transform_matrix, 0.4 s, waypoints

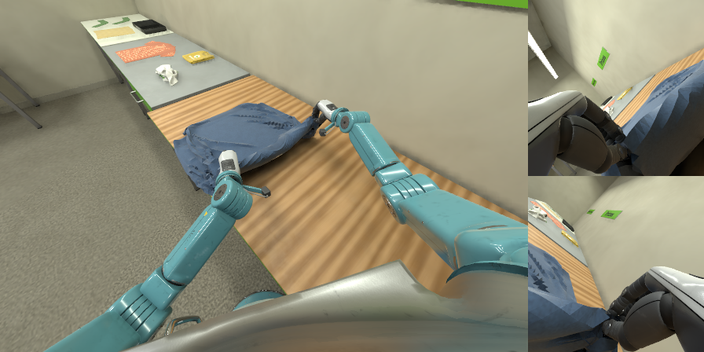R 710 -404 144, 53 0 -85, 85 0 53, 0, tips 16 43 122, 20 57 125, 3 56 124. L 526 -15 144, 52 1 -85, -85 -2 -52, 0, tips 12 -44 122, 21 -55 125, 4 -57 126. Base. Head -15 52. Camera 129 -20 589, 59 -16 -79, -26 -97 0
right matrix: 0.002 0.847 0.531 0.710 1.000 -0.001 -0.002 -0.404 -0.001 0.531 -0.847 0.144; gripper: 0.000; thumb: 0.016 0.043 0.122; index: 0.020 0.057 0.125; middle: 0.003 0.056 0.124
left matrix: 0.019 -0.852 0.524 0.526 -1.000 -0.018 0.007 -0.015 0.003 -0.524 -0.852 0.144; gripper: 0.000; thumb: 0.012 -0.044 0.122; index: 0.021 -0.055 0.125; middle: 0.004 -0.057 0.126
base: 0.000 0.000 0.000
head: -0.261 0.908

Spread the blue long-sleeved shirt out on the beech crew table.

right matrix: -0.045 0.855 0.517 0.671 0.999 0.038 0.025 -0.423 0.001 0.517 -0.856 0.106; thumb: 0.019 0.067 0.110; index: 0.020 0.037 0.116; middle: 0.004 0.047 0.120
left matrix: 0.052 -0.856 0.514 0.487 -0.999 -0.042 0.031 -0.034 -0.005 -0.515 -0.857 0.106; thumb: 0.019 -0.070 0.109; index: 0.020 -0.034 0.115; middle: 0.005 -0.045 0.120
